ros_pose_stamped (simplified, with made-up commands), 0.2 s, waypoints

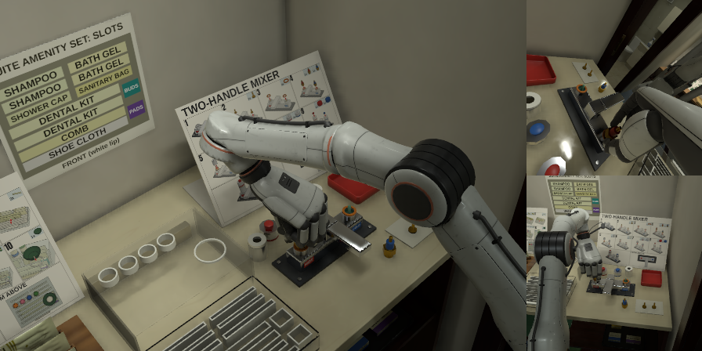R 615 25 85, -1 -1 -100, -86 -51 1, 14, tips 22 42 177, 22 92 179, 9 62 105, -14 57 94, -30 55 85. Base. Camera -11 595 964, 61 -47 -64, -64 -76 -6
pose: {position: {x: 0.6146, y: 0.0253, z: 0.0854}, orientation: {x: 0.869, y: -0.494, z: 0.001, w: 0.007}}
gripper: {position: 0.0141}
thumb: {thumb_x: 0.0216, thumb_y: 0.0417, thumb_z: 0.1770}
index: {index_x: 0.0219, index_y: 0.0918, index_z: 0.1786}
middle: {middle_x: 0.0092, middle_y: 0.0623, middle_z: 0.1053}
ring: {ring_x: -0.0141, ring_y: 0.0572, ring_z: 0.0940}
little: {little_x: -0.0304, little_y: 0.0554, little_z: 0.0847}
base: {forward: 0.0000, left: 0.0000, turn_left: 0.000}

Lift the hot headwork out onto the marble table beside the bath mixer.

pose: {position: {x: 0.6139, y: 0.0260, z: 0.0852}, orientation: {x: 0.871, y: -0.492, z: -0.003, w: 0.003}}
gripper: {position: 0.0000}
thumb: {thumb_x: 0.0215, thumb_y: 0.0477, thumb_z: 0.1770}
index: {index_x: 0.0219, index_y: 0.0848, index_z: 0.1786}
middle: {middle_x: 0.0092, middle_y: 0.0624, middle_z: 0.1055}
ring: {ring_x: -0.0148, ring_y: 0.0573, ring_z: 0.0941}
little: {little_x: -0.0296, little_y: 0.0555, little_z: 0.0848}
